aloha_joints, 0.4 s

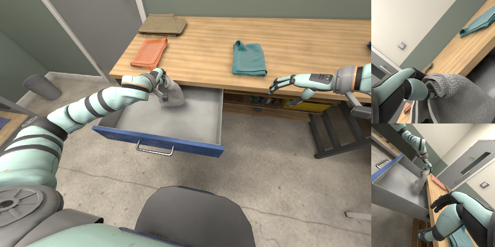R joints 48 76 -22 111 123 -65 -10, 524 -218 907, 11 22 -97, 44 86 25, 52, tips 13 7 105, 18 71 105, 3 71 105. L joints 50 60 -37 122 40 -85 90, 594 212 849, 41 0 -91, -91 0 -41, 6, tips 11 -43 103, 16 -61 105, 3 -62 106. Torso joints 142. Base. Head 12 46. Camera 205 16 1231, 47 14 -87, 19 -98 -5
[0.871, 1.045, -0.641, 2.134, 0.698, -1.484, 1.569, 0.08, 0.011, -0.043, 0.103, 0.016, -0.061, 0.105, 0.003, -0.062, 0.106, 0.844, 1.320, -0.379, 1.933, 2.144, -1.137, -0.167, 0.64, 0.013, 0.007, 0.105, 0.018, 0.071, 0.105, 0.003, 0.071, 0.105, 0.142, 0.000, 0.000, 0.000, 0.201, 0.800]

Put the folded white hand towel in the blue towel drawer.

[0.835, 1.074, -0.658, 2.195, 0.786, -1.545, 1.614, 0.00, 0.019, -0.077, 0.080, 0.017, -0.035, 0.095, 0.004, -0.044, 0.099, 0.846, 1.322, -0.378, 1.934, 2.145, -1.138, -0.165, 0.65, 0.013, 0.007, 0.105, 0.018, 0.072, 0.105, 0.003, 0.072, 0.105, 0.141, 0.000, 0.000, 0.000, 0.200, 0.800]
